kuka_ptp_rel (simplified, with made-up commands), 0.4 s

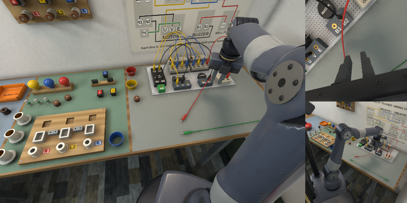R joints -8 26 72 -1 78 7, 533 69 119, 7 0 -100, 3 -100 0, 21. Torso joints 327. Base. Head 20 52. Camera 11 179 545, 58 21 -79, 34 -94 0

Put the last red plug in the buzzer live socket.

PTP_REL {A1 -1.91, A2 5.79, A3 -4.22, A4 5.72, A5 17.15, A6 10.28}
GRIP(33.9)
